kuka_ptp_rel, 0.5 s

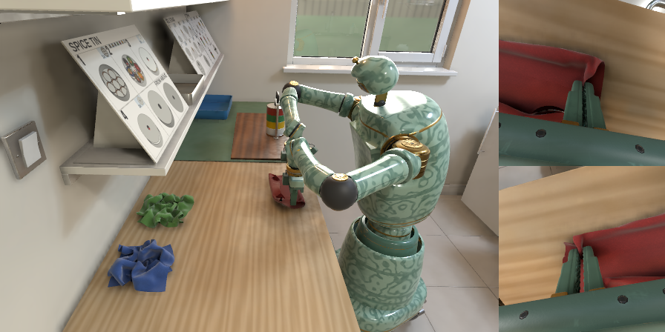R joints 120 20 -106 115 -111 88 -113, 446 -41 14, 0 1 -100, 0 100 1, 7. L joints 107 41 -93 123 120 -105 115, 455 142 16, 0 -1 -100, 0 100 -1, 2. Torso joints 152. Base. Camera 615 1111 676, 0 -88 -47, -100 -1 2

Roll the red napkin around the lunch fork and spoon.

R: PTP_REL {A1 1.49, A2 0.02, A3 1.07, A4 -0.52, A5 1.64, A6 1.21, A7 -1.35}
R: GRIP(6.0)
L: PTP_REL {A1 2.17, A2 -0.40, A3 0.32, A4 -0.40, A5 2.72, A6 -0.77, A7 0.27}
L: GRIP(5.4)
